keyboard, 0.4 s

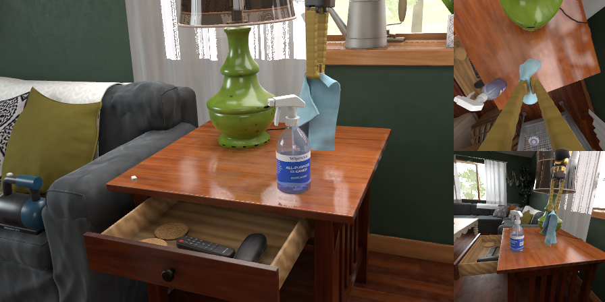R 247 273 1455, -5 100 -2, 65 5 76, 4. Camera 1188, -2 33 94, 100 7 0

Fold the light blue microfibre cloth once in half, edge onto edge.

> a35 f1 s3 k2 e16 j3 x4
